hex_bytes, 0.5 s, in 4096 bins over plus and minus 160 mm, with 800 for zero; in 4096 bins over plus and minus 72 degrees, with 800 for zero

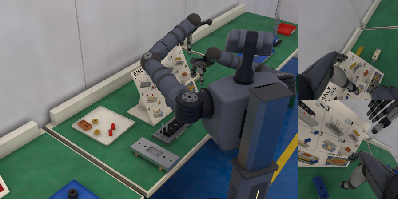R 262 957 1594, 0 100 -1, -36 1 93, 71, tips 15 4 125, 24 90 126, 6 90 126, -10 40 66, -22 39 60. L 192 817 1683, 0 100 0, 35 0 -94, 96, tips 15 12 123, 21 -106 124, 4 -106 125, -13 -107 122, -28 -104 102. Base. Camera 1115, 0 57 82, 100 0 0

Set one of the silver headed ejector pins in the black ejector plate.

81680180080080080041C8008008008008008008008008008008008008008008007E68088038008008000008008008008008008008008008008008008008008008008A37FD7BE
